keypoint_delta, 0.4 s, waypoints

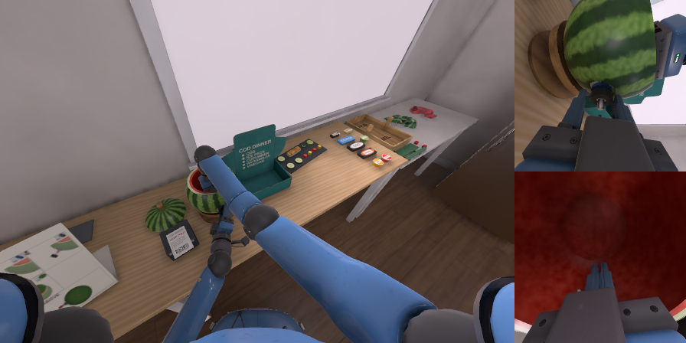R -180 626 458, 3 100 -6, 87 0 49, 4. L -138 644 384, -9 24 97, 44 -86 26, 48. Base. Camera 782, 0 72 70, 100 0 0

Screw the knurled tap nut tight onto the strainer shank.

R500500500497500497505500501 L545526511407445480407445480 B500500500
